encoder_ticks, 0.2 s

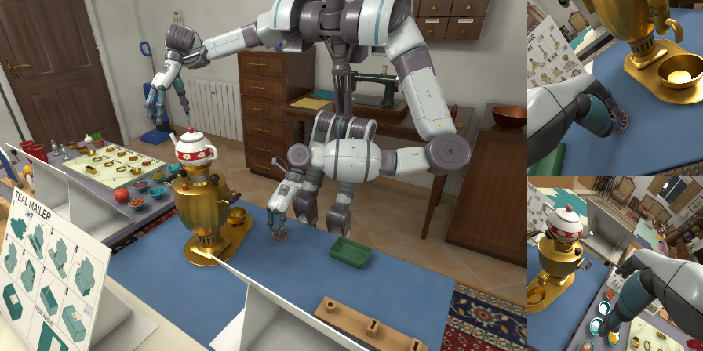R joints 62 65 -42 124 56 -77 41, 626 -291 338, 0 0 -100, 99 16 0, 119, tips 21 -12 152, 30 127 154, 6 128 154. L joints 38 39 -63 115 1 -80 76, 538 99 -26, 0 0 -100, -99 -16 0, 9, tips 22 -44 153, 30 -72 153, 6 -75 155. Torso joints 530. Base. Camera 1222 633 662, -66 -57 -49, -64 77 -4
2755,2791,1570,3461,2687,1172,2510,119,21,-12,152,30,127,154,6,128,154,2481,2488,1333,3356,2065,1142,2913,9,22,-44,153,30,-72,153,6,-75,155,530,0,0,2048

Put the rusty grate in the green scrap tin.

2755,2792,1570,3461,2687,1173,2510,119,21,-11,152,30,127,154,6,128,154,2482,2489,1335,3361,2067,1137,2911,0,22,-53,150,30,-70,152,6,-69,152,530,0,0,2048
